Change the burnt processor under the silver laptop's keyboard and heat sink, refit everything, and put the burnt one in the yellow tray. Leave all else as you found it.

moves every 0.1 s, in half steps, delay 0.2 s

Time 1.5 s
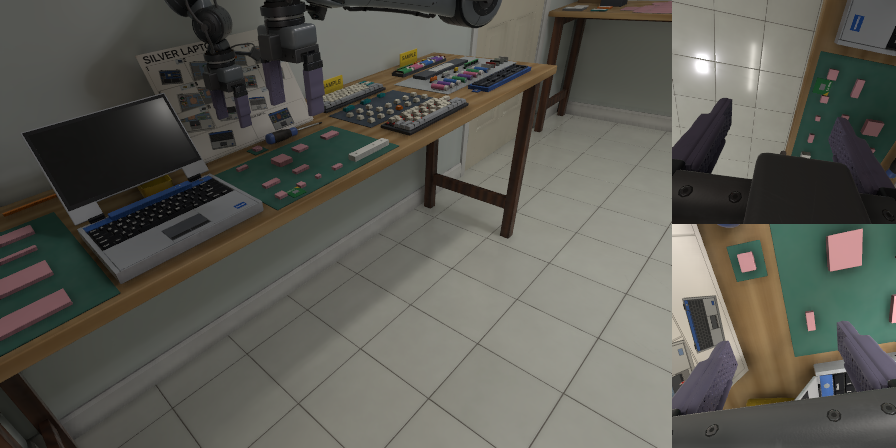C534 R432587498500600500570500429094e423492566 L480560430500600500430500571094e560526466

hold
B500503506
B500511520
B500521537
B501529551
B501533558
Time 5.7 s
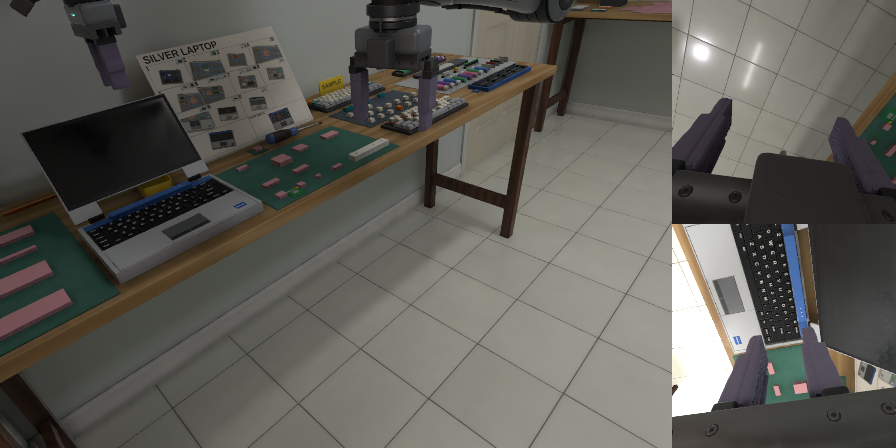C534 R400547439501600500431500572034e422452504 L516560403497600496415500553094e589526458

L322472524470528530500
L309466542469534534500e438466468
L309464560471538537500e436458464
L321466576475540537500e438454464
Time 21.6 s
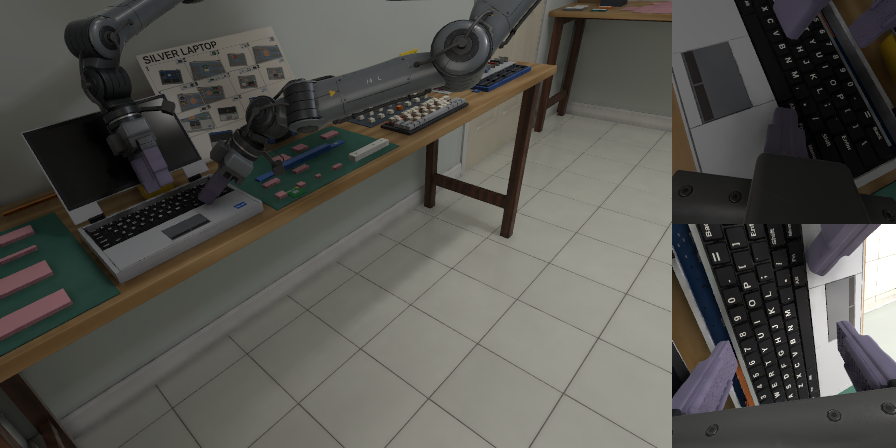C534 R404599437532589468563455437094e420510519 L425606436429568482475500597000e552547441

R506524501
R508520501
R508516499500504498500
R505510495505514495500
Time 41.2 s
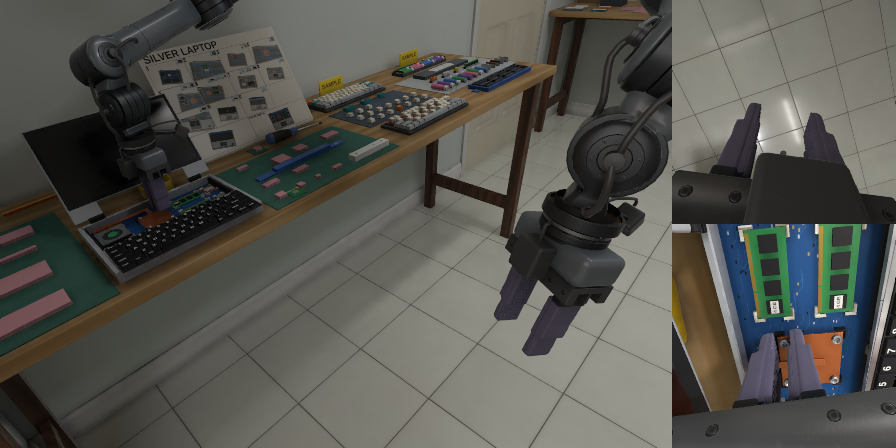C534 R400610439500600500571500429013e429521502 L546598331475597493473500596043e608519393

R500504500500524500500
hold
hold
R500500500500498500487
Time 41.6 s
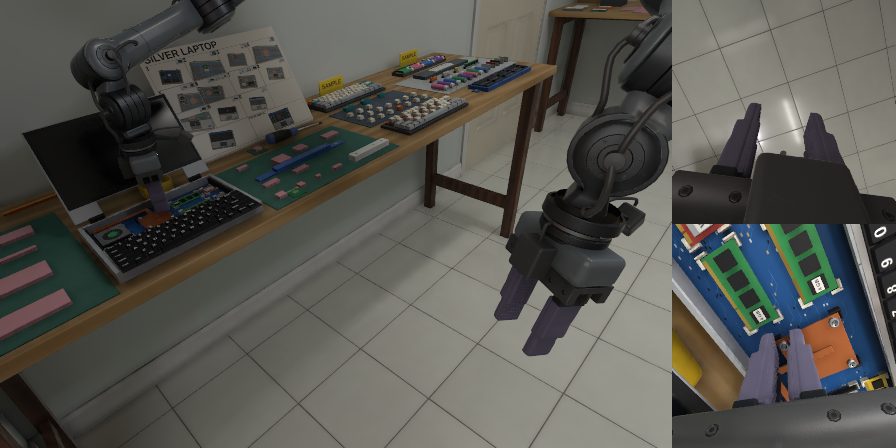C534 R400611439500600500545500411013e430523502 L546598331475597493473500596043e608519393

hold
hold
hold
hold
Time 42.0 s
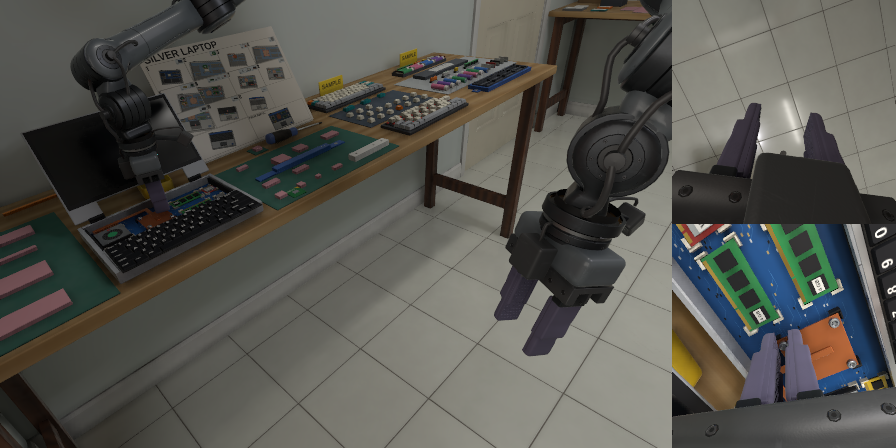C534 R400611439500600500546500411008e430523502 L546598331475597493473500596043e608519393

hold
R500500500500454500500
R500500500500408500500
R500500500500394500500
R500500500500392500500
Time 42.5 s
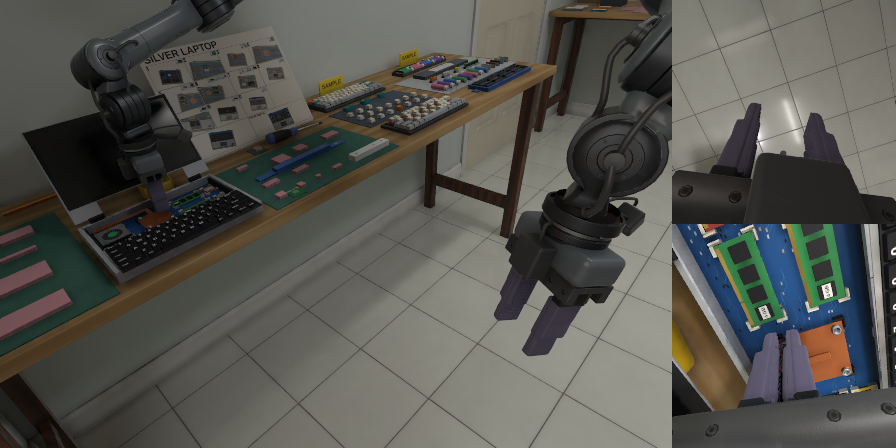C534 R400611439500600500566500425007e430523502 L546598331475597493473500596043e608519393

R500500500500392500500
R500500500500392500500e492480497
R500500500500392500500
R500500500500392500500
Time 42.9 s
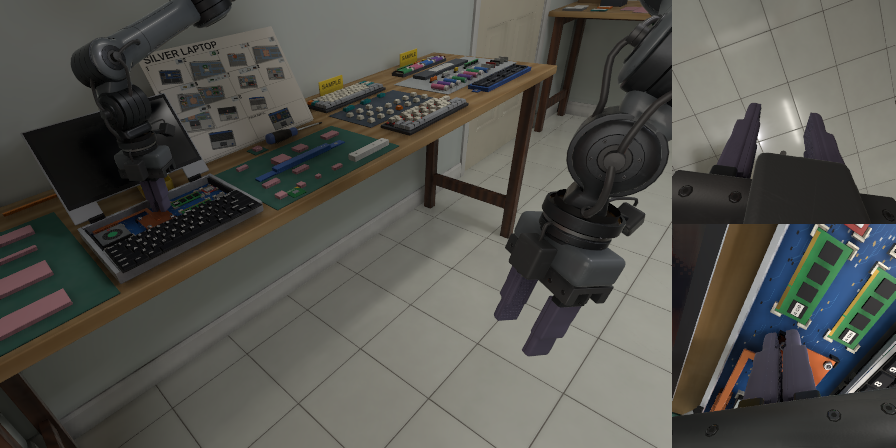C534 R400611439500600500600500498007e429520502 L546598331475597493473500596043e608519393

R502500500500392500500
R502500500500392500500
R502500500500392500500
R502500500500392500500
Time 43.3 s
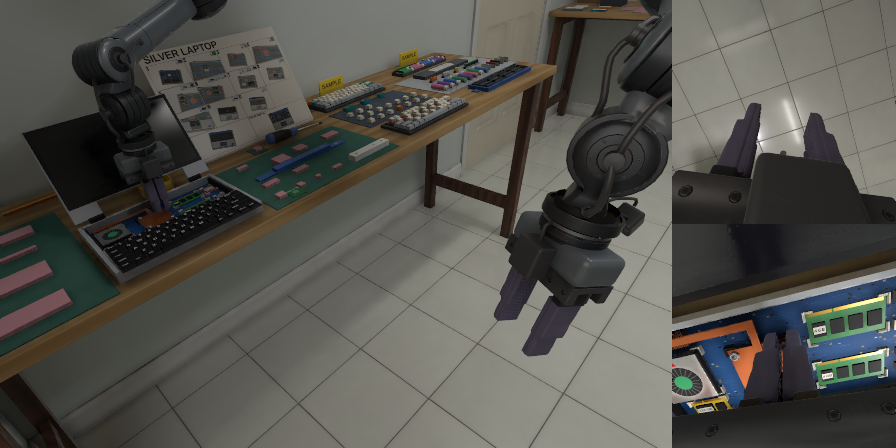C534 R400611439500600500568500573007e427516501 L546598331475597493473500596043e608519393

R502500500500392500500
R502500500500392500500
R502500500500392500500
R502500500500392500500
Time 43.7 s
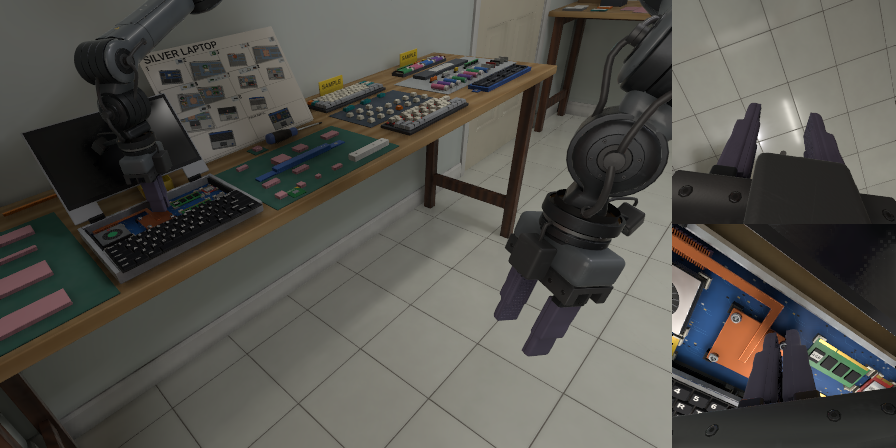C534 R400611439500600500492500600007e427513501 L546598331475597493473500596043e608519393

R502500500502392500500e499476492
R502500500502392500500
R502500502500392500500
R502500502500392500500
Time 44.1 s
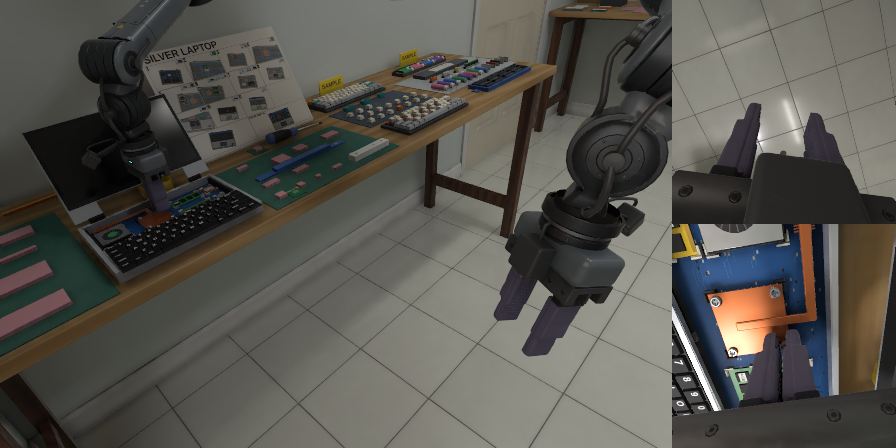C534 R400611439500600500421500561007e426509500 L546598331475597493473500596043e608519393

R502500502502392500500
R502500502502392500500
R500500502500392500500
R500500502500400500510
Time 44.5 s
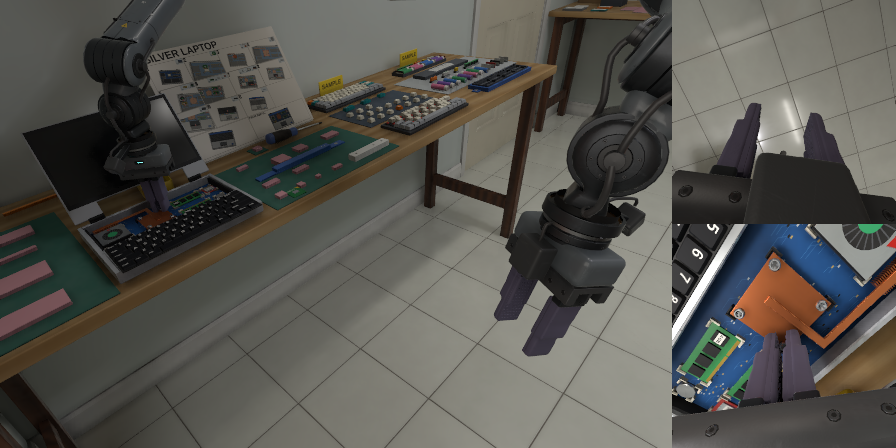C534 R400611439500600500402500482007e426504498 L546598331475597493473500596043e608519393

R500500502502438500506
hold
R500502502500498500500
hold
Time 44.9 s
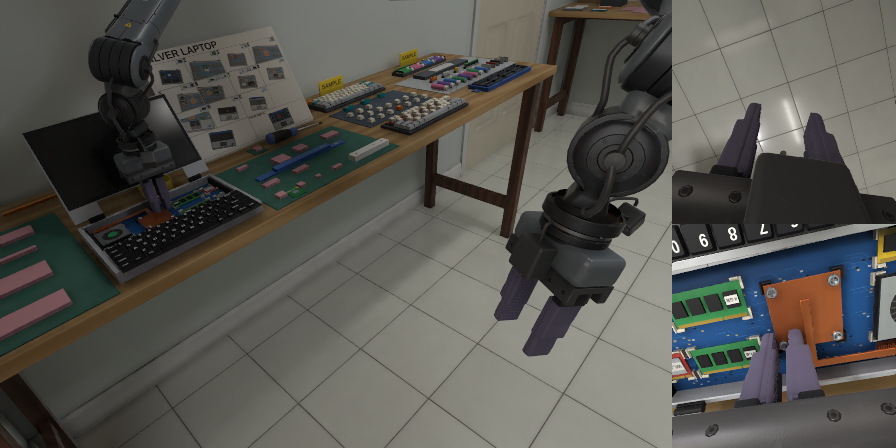C534 R400611439500600500428500430017e426501496 L546598331475597493473500596043e608519393

hold
R500498498500504500500
R500496498500516500500
R500494500500536500500
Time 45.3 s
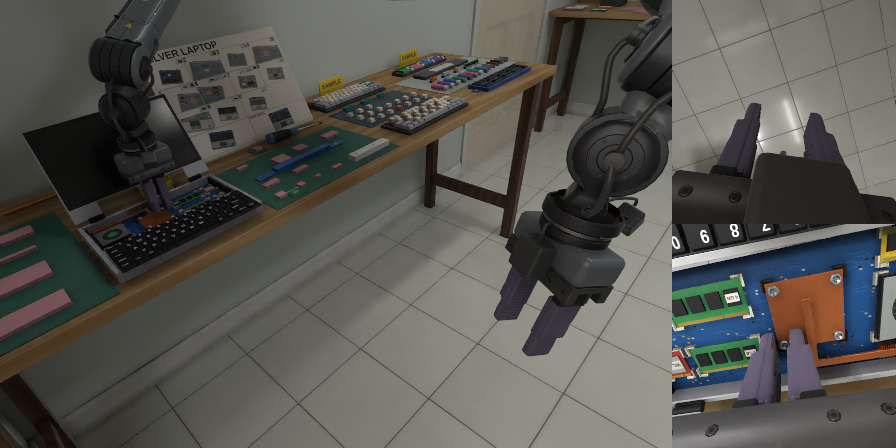C534 R400611439500600500428500431013e426501497 L546598331475597493473500596043e608519393

R500496502500564500500
R500498500500588500500
R500500500500600500500
R500500500500602500500
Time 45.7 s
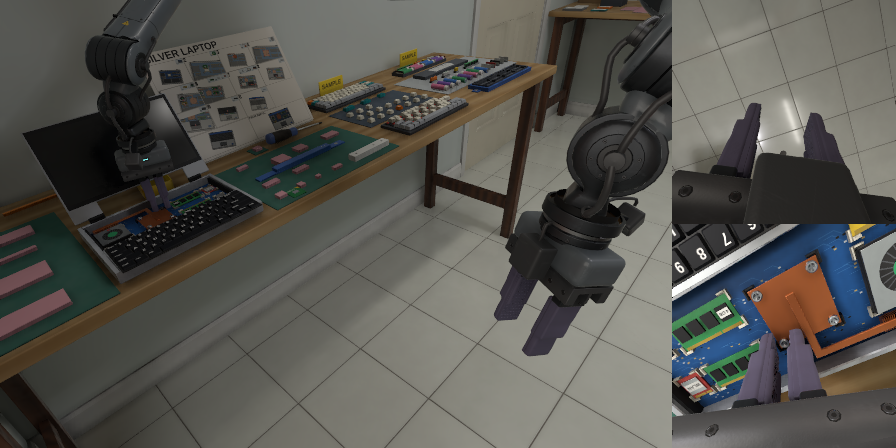C534 R400610439500600500408500462013e426502498 L546598331475597493473500596043e608519393

R500500500500602500500
R500500500500602500500
R500500500500602500500e500512500
R500500500500602500500
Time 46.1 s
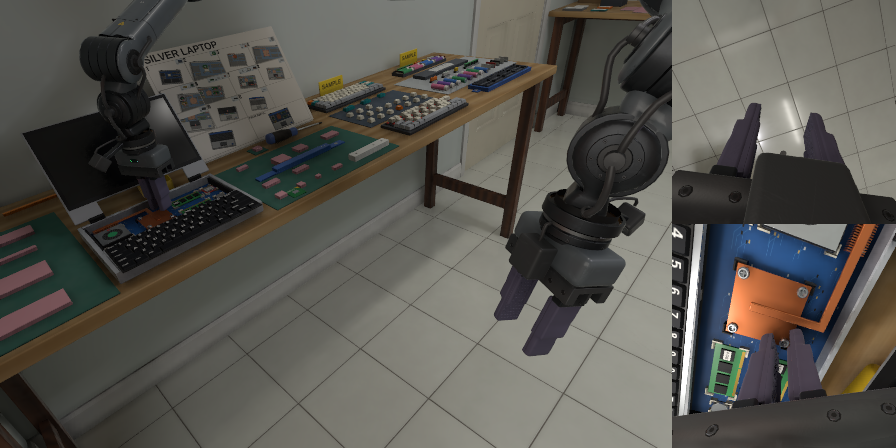C534 R400610439500600500408500538013e426506499 L546598331475597493473500596043e608519393

R500500498500600500500
R500500500500600500500
R500500500500602500500
R500500500500602500500
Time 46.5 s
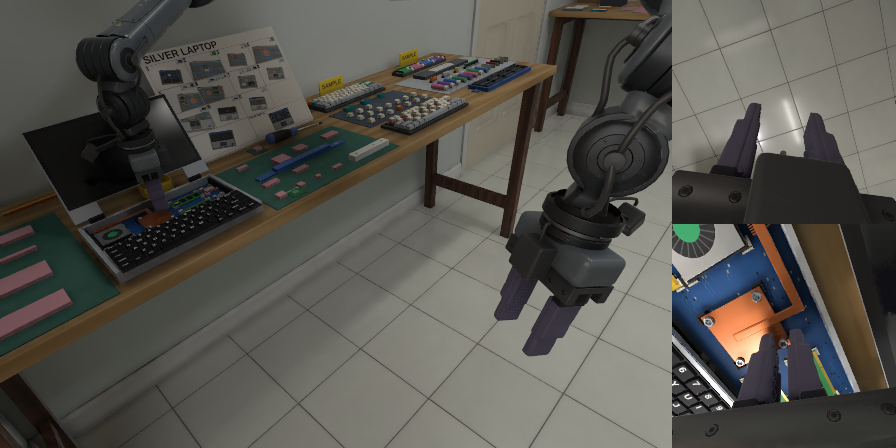C534 R400610439500600500462500592013e426510500 L546598331475597493473500596043e608519393

R500500500500602500500
R500500500500602500500
R500500500500602500500
R502502500500600500500
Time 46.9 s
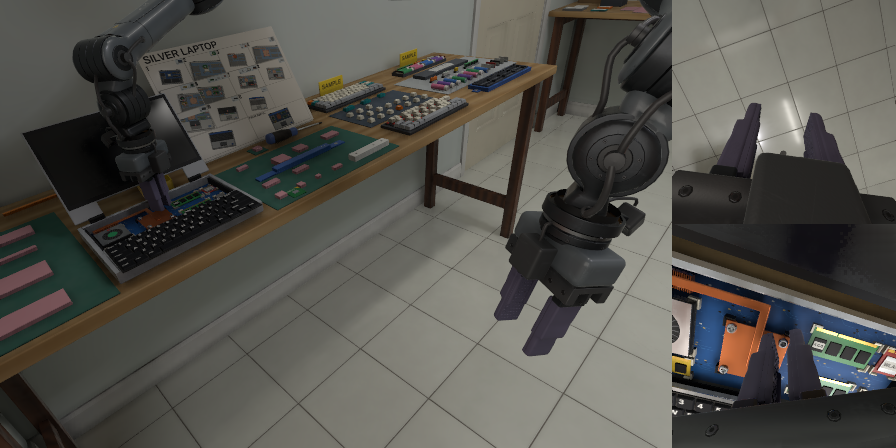C534 R400610439500600500539500592013e426513502 L546598331475597493473500596043e608519393

R500500498500600500500
R500500500500602500500
R500500500500602500500
R500500500500602500500
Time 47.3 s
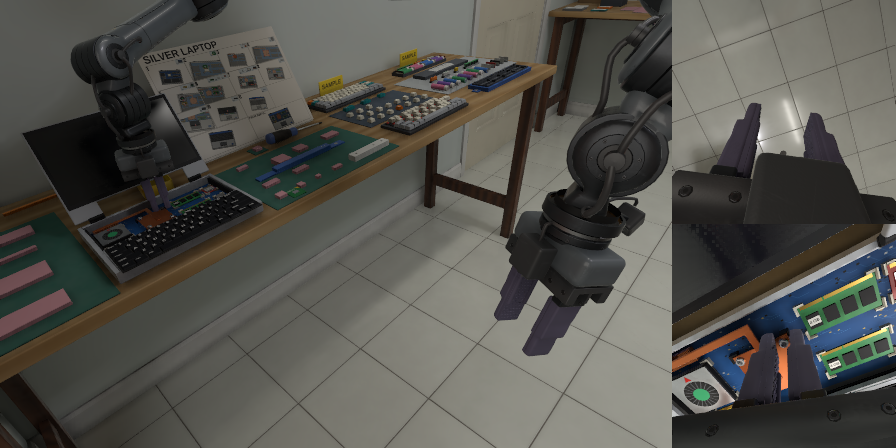C534 R400610439500600500592500538013e427517502 L546598331475597493473500596043e608519393

R500500500500602500500e502506498
R500500500500602500500
R500500500500602500500
R500502500500596500500
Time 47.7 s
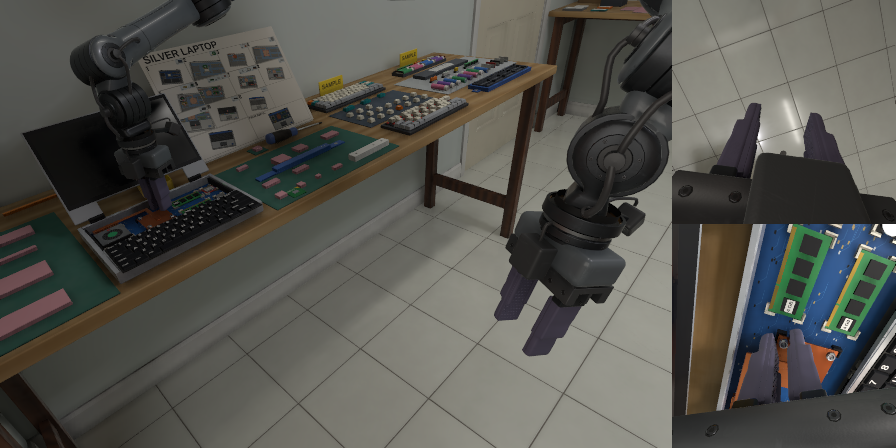C534 R400610439499600500592501461013e428520502 L546598331475597493473500596043e608519393

R500504500500574500500
R500506500500548500500
R500506500500524500500
hold
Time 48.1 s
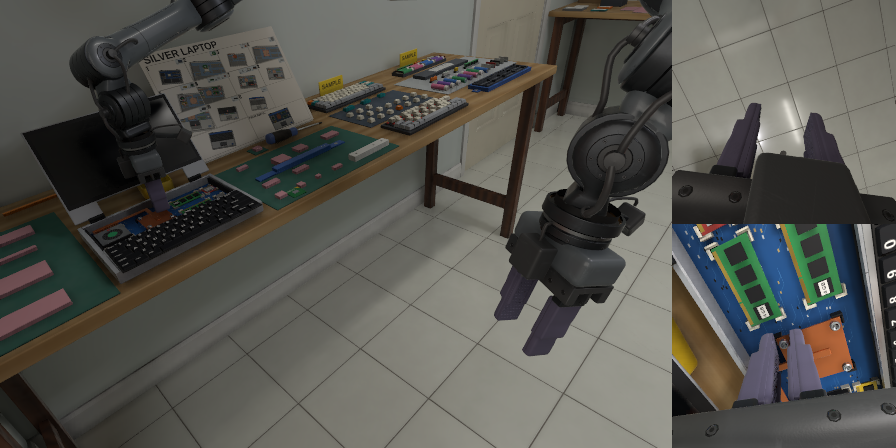C534 R400610439500600500551501414013e429522502 L546598331475597493473500596043e608519393

hold
R500498500498500500487
hold
hold
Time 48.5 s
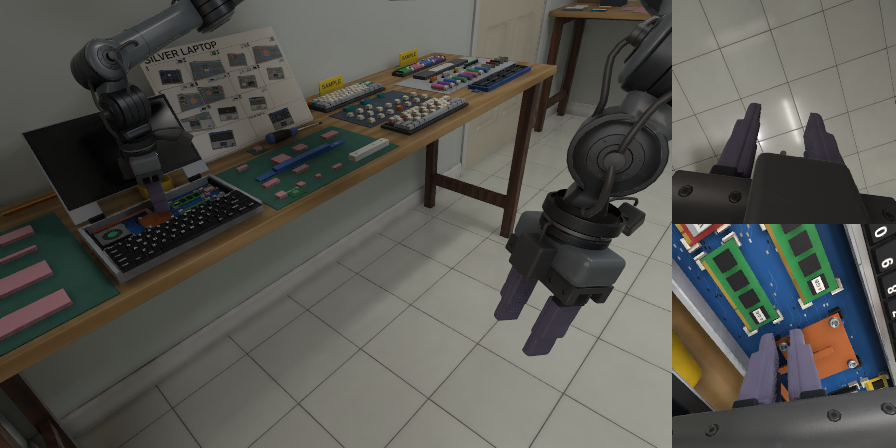C534 R400611439500600500545500411013e430523502 L546598331475597493473500596043e608519393

hold
hold
hold
R500500500500492500500
R500500500500452500500
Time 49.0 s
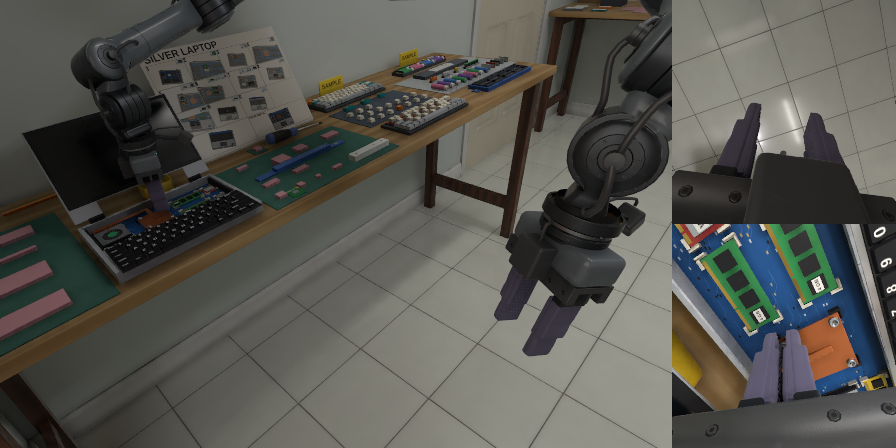C534 R400611439500600500545500411007e429523503 L546598331475597493473500596043e608519393

R500500500500412500500
R500500500502396500500
R500500500502392500500
R500500500500392500500
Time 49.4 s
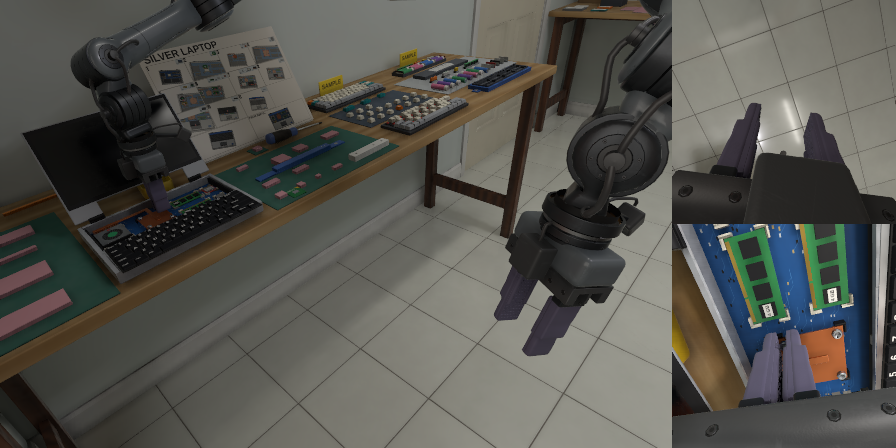C534 R400611439500600500573500432007e429522503 L546598331475597493473500596043e608519393

R500500500500392500500
R500500500500392500500e494480497
R500502498500390500500
R500502498500392500500
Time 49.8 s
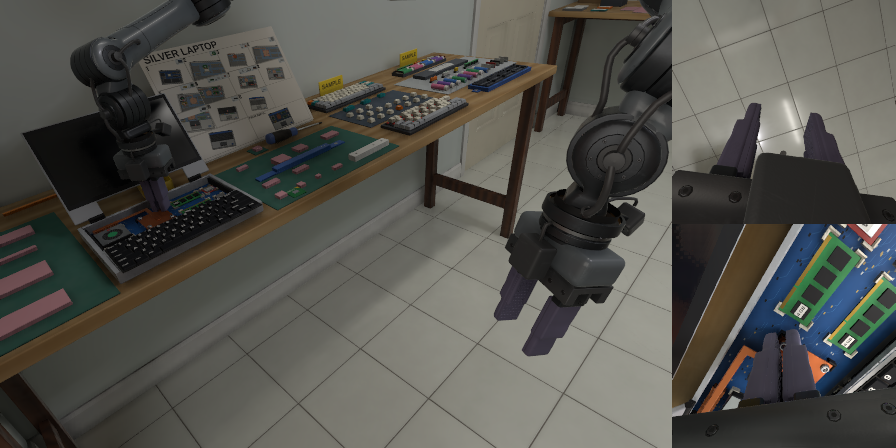C534 R400611439500600500600500508007e428519502 L546598331475597493473500596043e608519393

R502502500500392500500
R502502500500392500500
R502502500500392500500
R502502500500392500500
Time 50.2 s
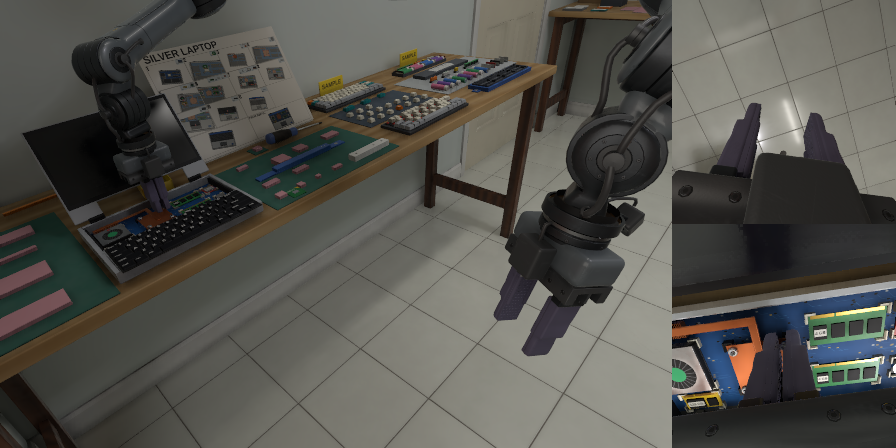C534 R400611439500600500561500580007e427515501 L546598331475597493473500596043e608519393

R502502500500392500500
R502502500500392500500
R502502500500392500500
R502502500500392500500e497476492
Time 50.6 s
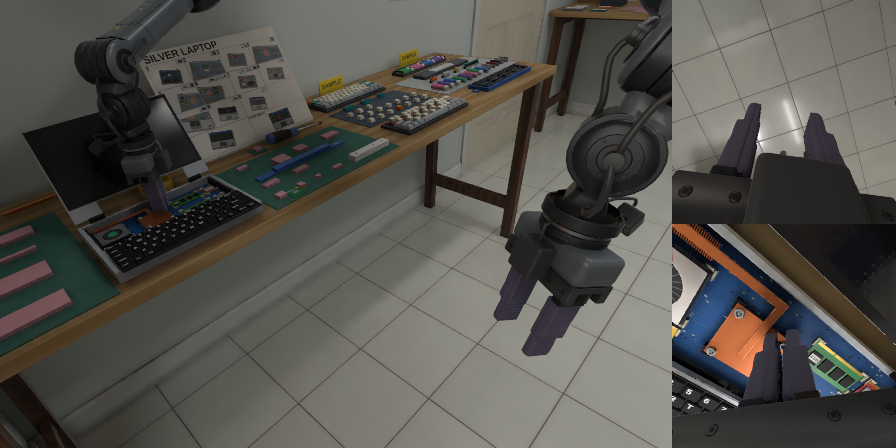C534 R400611439500600500482500598007e426512500 L546598331475597493473500596043e608519393

R502502500500392500500
R502502502500392500500
R502502502500392500500
R502502502502392500500
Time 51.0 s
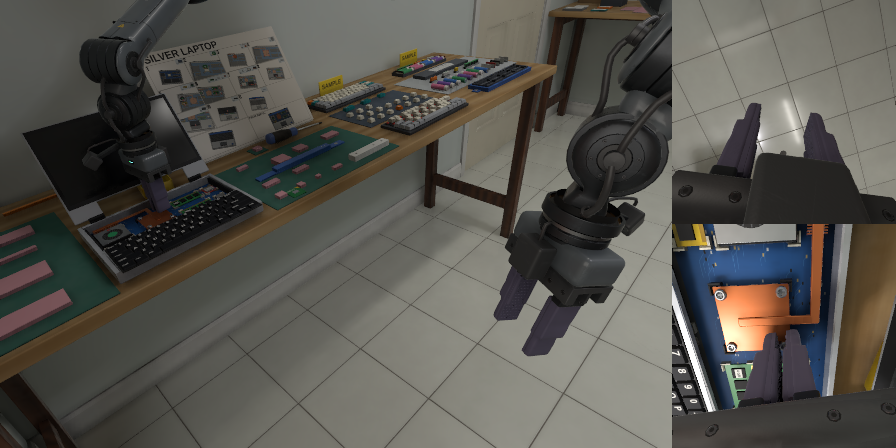C534 R400611439500600500415500552007e426507499 L546598331475597493473500596043e608519393

R502502502502392500500
R500502502500392500500
R500502502500400500500
R500502502500438500500
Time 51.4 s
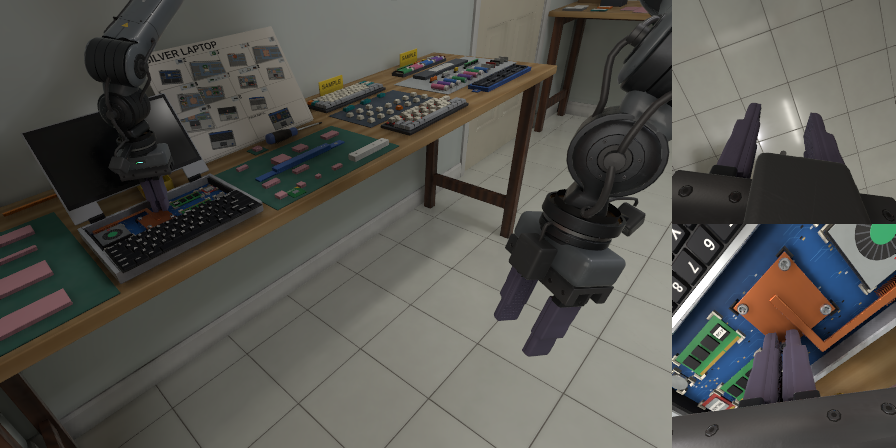C534 R400611439500600500404500472007e426503497 L546598331475597493473500596043e608519393

hold
R500502502502498500500
hold
hold
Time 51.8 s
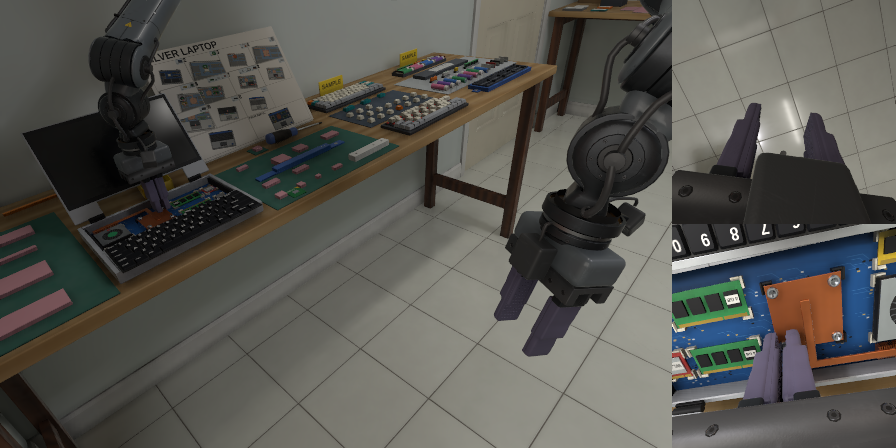C534 R400611439500600500428500430007e426500496 L546598331475597493473500596043e608519393

R500502502500502500510
R500502502500502500506
hold
hold
hold
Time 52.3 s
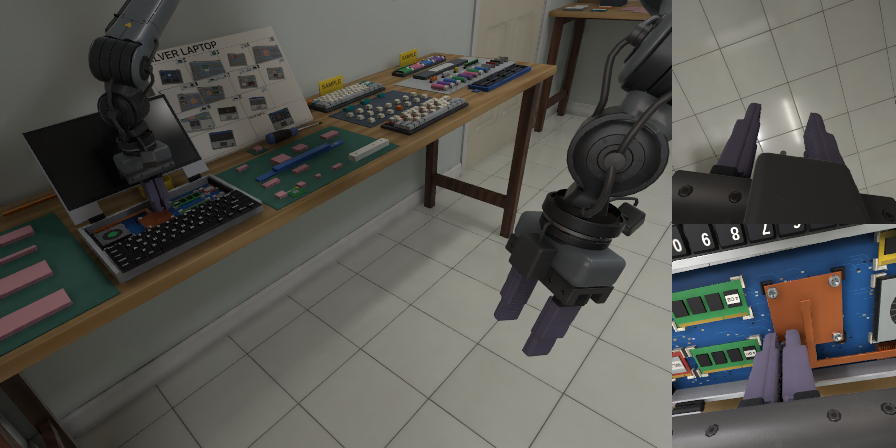C534 R400611439500600500429500430007e426500496 L546598331475597493473500596043e608519393

hold
R500498498500504500500
R500494498500516500500
R500494500500534500500
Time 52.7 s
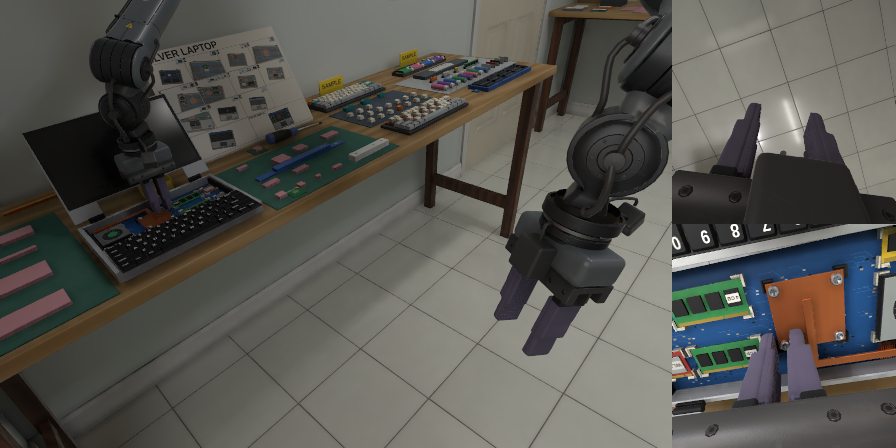C534 R400611439500600500428500431013e426500496 L546598331475597493473500596043e608519393

R498496500500564500500
R498498500500590502500
R500500500500600500500
R502500500500602500500
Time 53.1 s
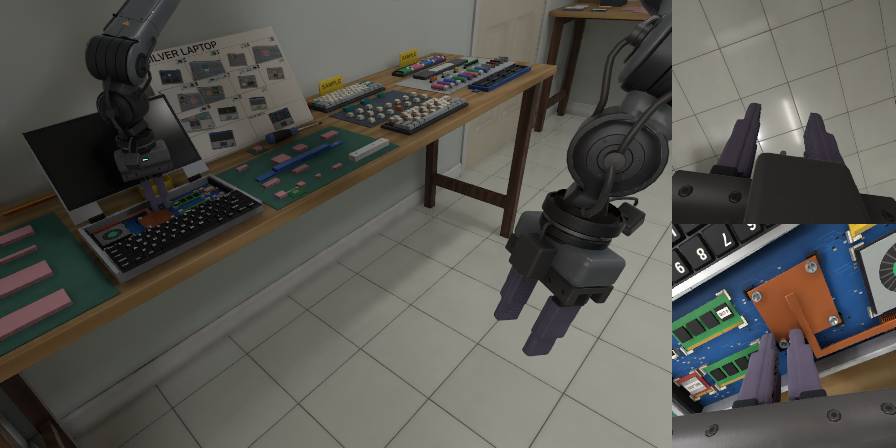C534 R400610439500600500408500462013e426501497 L546598331475597493473500596043e608519393

R500500500500602500500
R500500500500602500500
R500500500500602500500
R500500500500600500500
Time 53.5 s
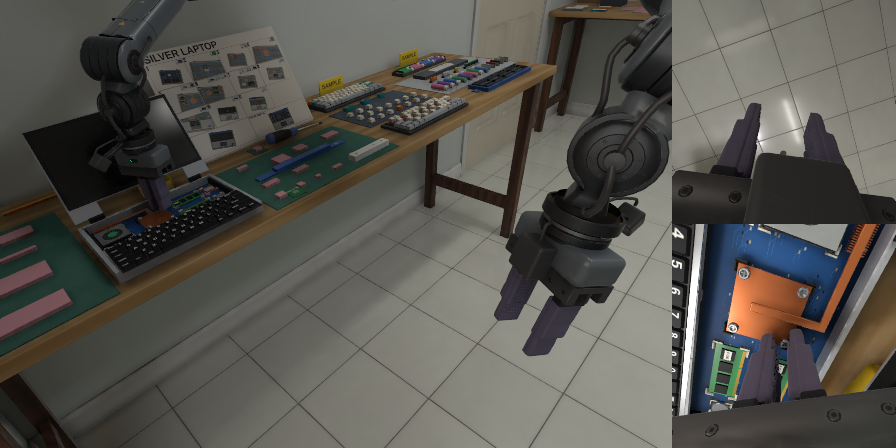C534 R400610439500600500408500539013e426506499 L546598331475597493473500596043e608519393

R500502500500600500500
R500500500500602500500
R500500500500602500500
R500500500500600500500e500510498
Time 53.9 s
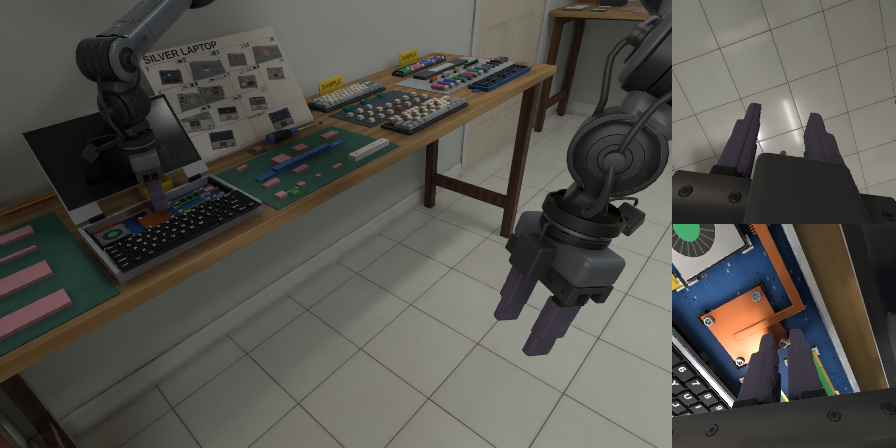C534 R400610439500600500462500592013e426510501 L546598331475597493473500596043e608519393

R500500498500602500500
R500500498500602500500
R502502500500602500500
R500500500500602500500
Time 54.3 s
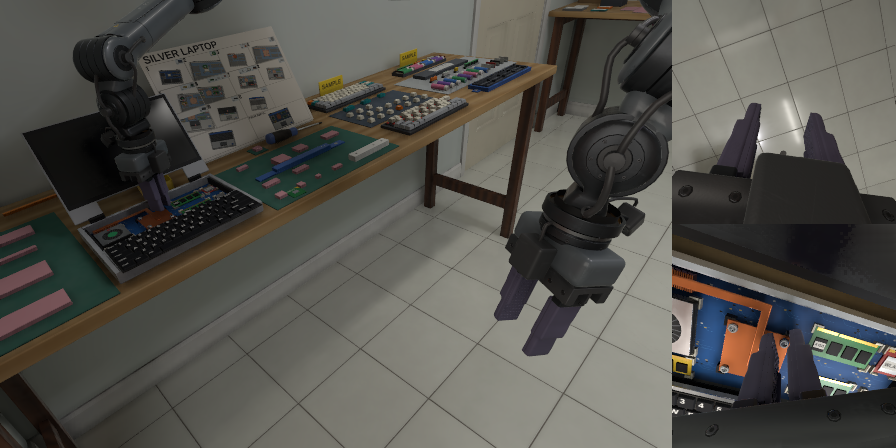C534 R400610439500600500538500592013e426513501 L546598331475597493473500596043e608519393

R500500500500600500500
R500500500500602500500
R500500500500602500500
R500500502500600500500
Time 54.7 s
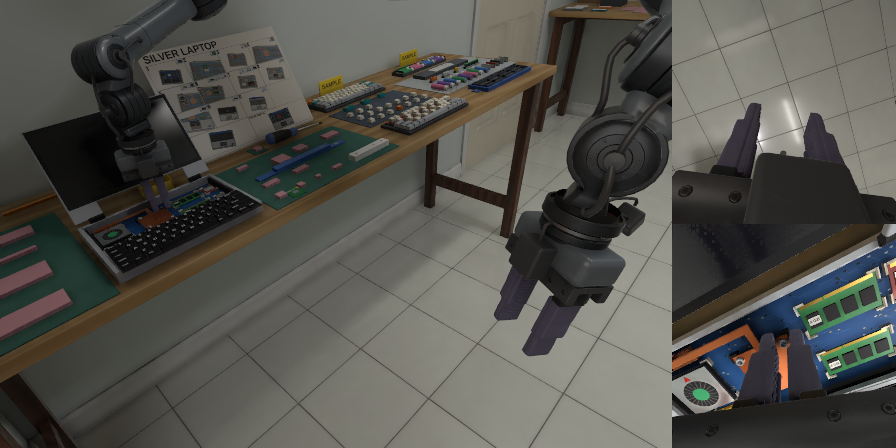C534 R400610439500600500592500538013e427517502 L546598331475597493473500596043e608519393

R500500500500602500500
R500500500500602500500
R500500500500600500500
R500502500500596500500
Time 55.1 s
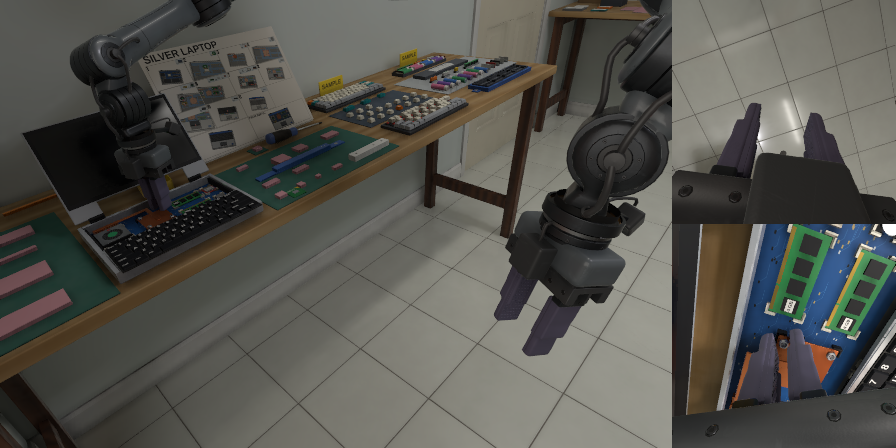C534 R400610439500600500592500461013e428520502 L546598331475597493473500596043e608519393

R500504498500574500500e504504499
R500506500500548500500
R500504500500524500500
hold
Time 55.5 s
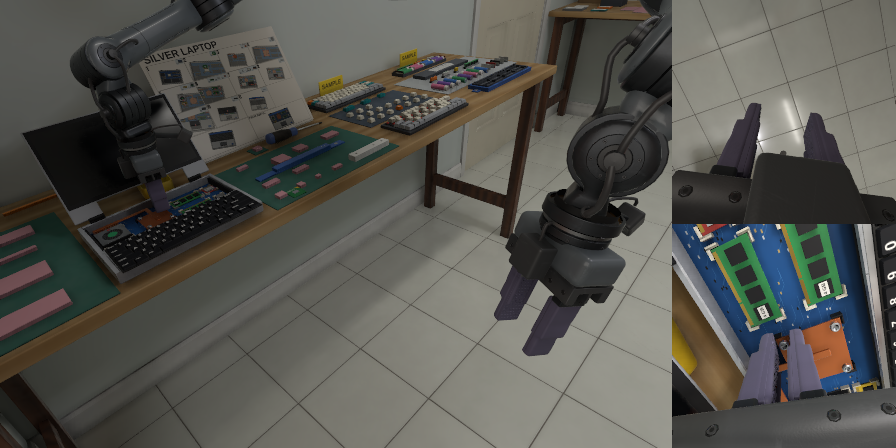C534 R400610439500600500552501414013e429522502 L546598331475597493473500596043e608519393

hold
R498500500498500500487
hold
hold
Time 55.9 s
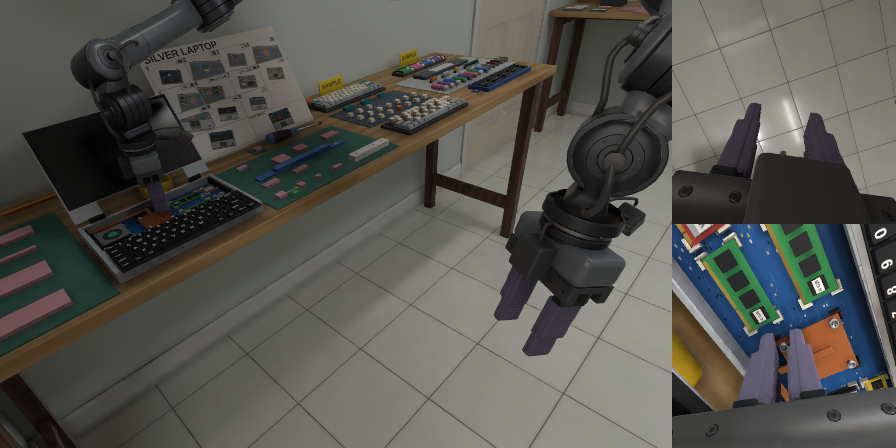C534 R400611439500600500546500411013e430522502 L546598331475597493473500596043e608519393

hold
hold
hold
R500500500500492500500
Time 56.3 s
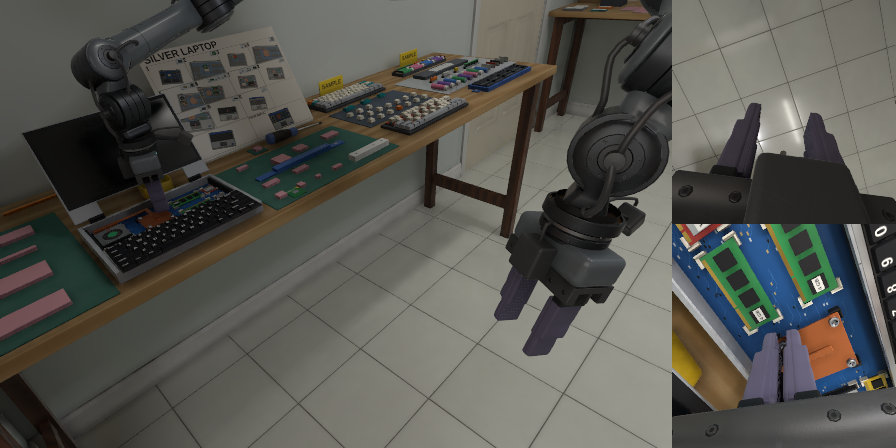C534 R400611439500600500546500411008e429523503 L546598331475597493473500596043e608519393

R500500500500454500500
R500500500500412500500
R500500500502396500500
R500500500502392500500
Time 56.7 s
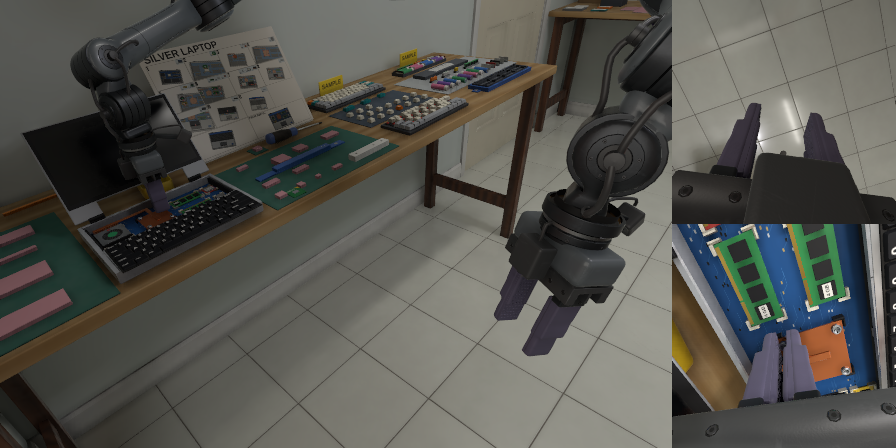C534 R400611439500600500566500425008e429522502 L546598331475597493473500596043e608519393

R500500500500392500500
R500500500500392500500
R500500500500392500500
R500500500500392500500e494480499
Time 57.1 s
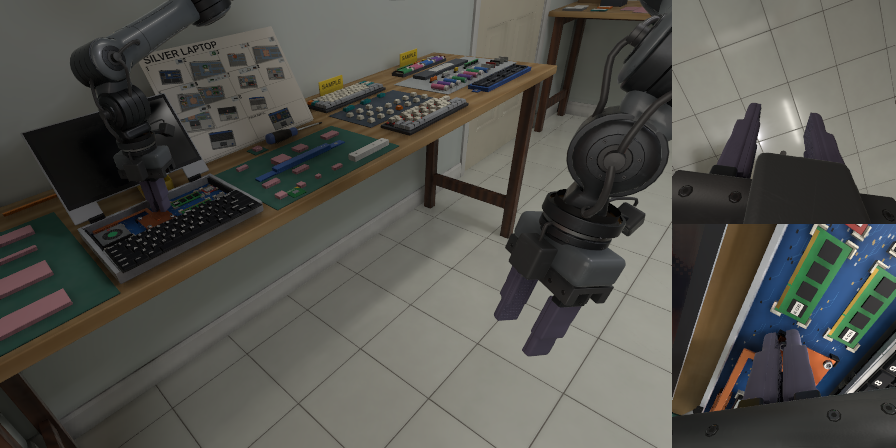C534 R400611439500600500600500498008e429519502 L546598331475597493473500596043e608519393

R500500500500392500500
R500500500500392500500
R500500500500392500500
R500500500500392500500
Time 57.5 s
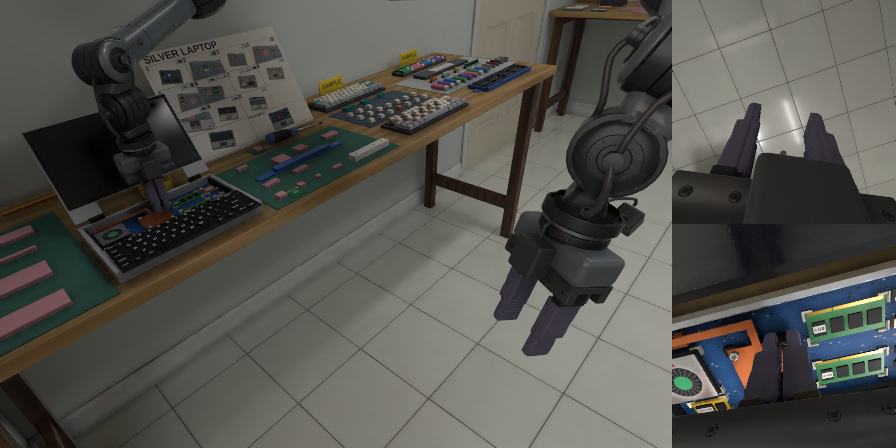C534 R400611439500600500569499573008e427516501 L546598331475597493473500596043e608519393

R500500500500392500500
R500500500500392500500
R500500500498392500500
R500500500498392500500
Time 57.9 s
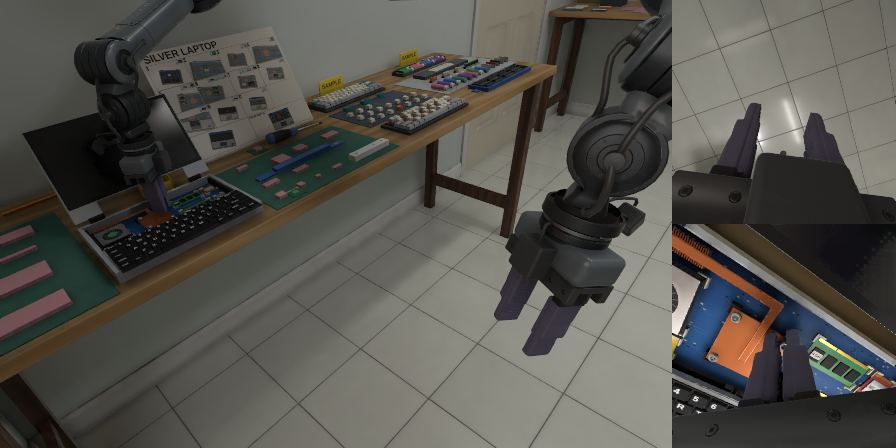C534 R400611439500600500492500600008e427512500 L546598331475597493473500596043e608519393

R500500500500392500500
R500500500500392502500e497474494
R500500500500392500500
R500500500500392500500
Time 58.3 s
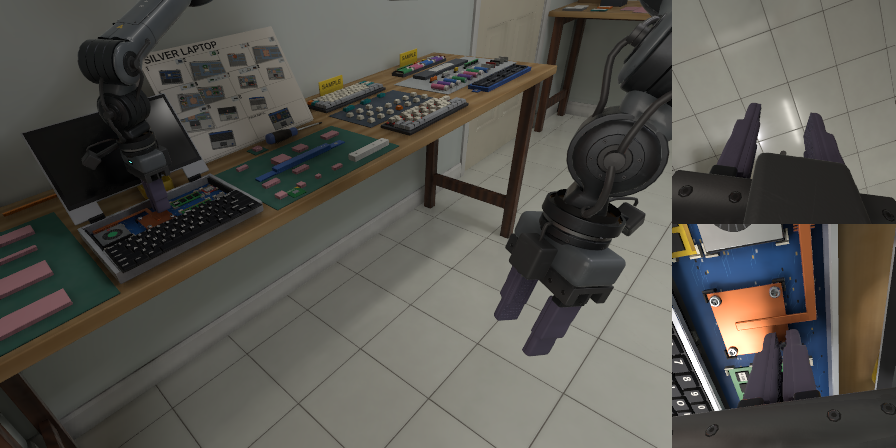C534 R400611439500600500421500561008e426509499 L546598331475597493473500596043e608519393

R500500500500392500500
R500500500500392500500
R502500500500392500500
R500500500500392500500
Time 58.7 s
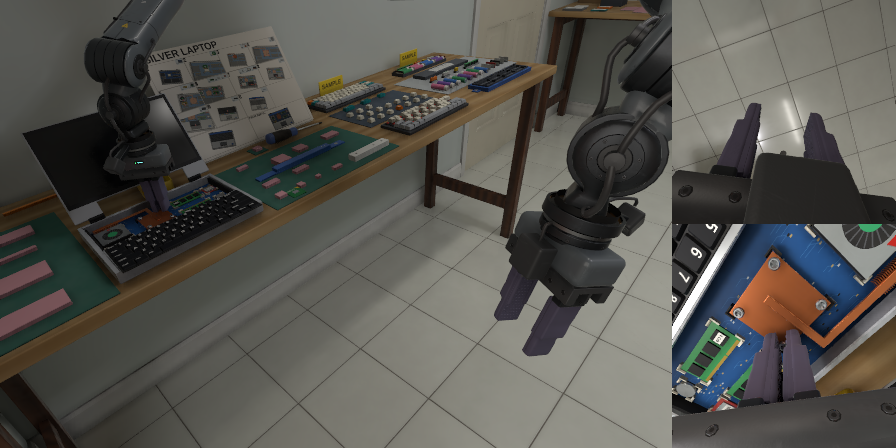C534 R400611439500600500402500482008e426504497 L546598331475597493473500596043e608519393

R500500500500392500500
R500500500500400500500
R500496500500438500500
R500494500
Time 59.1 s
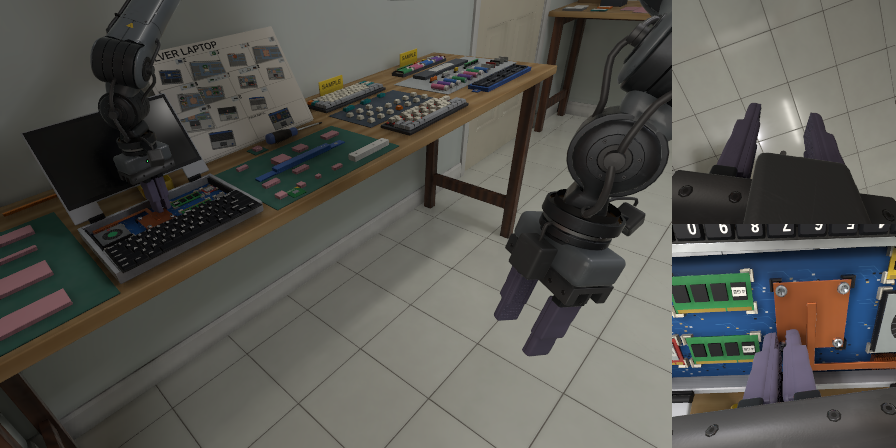C534 R400611439500600500447500415008e426499495 L546598331475597493473500596043e608519393

R500496500500498500500
hold
hold
hold
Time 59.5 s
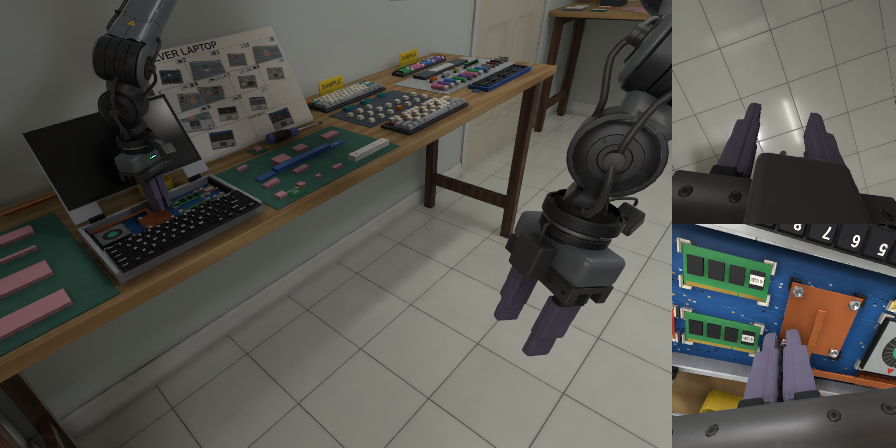C534 R400610439500600500463500407008e427497495 L546598331475597493473500596043e608519393

R500504500
R500506500500500500510
R500504500500500500507
hold
hold
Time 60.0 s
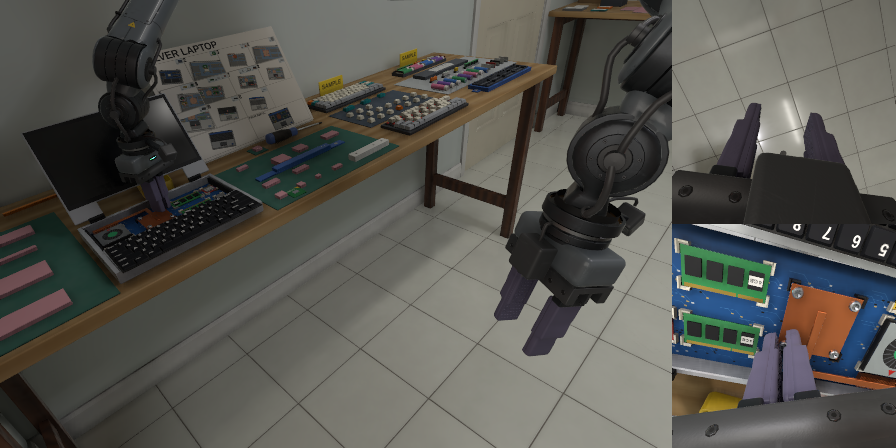C534 R400611439500600500463500407008e427497494 L546598331475597493473500596043e608519393

hold
hold
R500498498500502500500
R500492498500516500500
